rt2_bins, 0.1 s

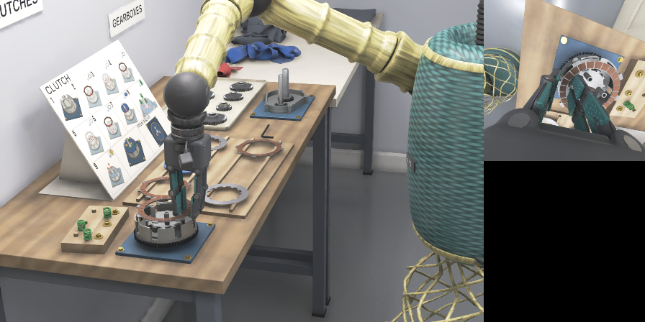R 708 185 89, 5 -2 -100, 93 -36 5, 25. Base. Camera 714 1639 793, -7 -92 -39, -100 9 -3

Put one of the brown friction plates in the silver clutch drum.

0 128 128 124 128 128 128 255 128 128 128
